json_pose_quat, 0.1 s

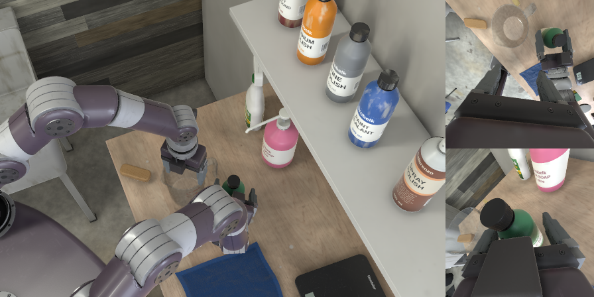R 549 -137 123, 68 50 -53, 45 -86 -24, 94. L 444 -63 304, -1 0 -100, 27 -96 -1, 75. Camera 31 -496 1476, 39 30 -87, 62 -79 0
{"right": {"position": [0.549, -0.137, 0.123], "rotation": [0.216, -0.861, -0.154, -0.434], "gripper": 0.094}, "left": {"position": [0.444, -0.063, 0.304], "rotation": [0.003, -0.990, -0.138, 0.003], "gripper": 0.075}}

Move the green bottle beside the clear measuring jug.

{"right": {"position": [0.550, -0.136, 0.114], "rotation": [0.201, -0.830, -0.175, -0.489]}, "left": {"position": [0.443, -0.063, 0.304]}}
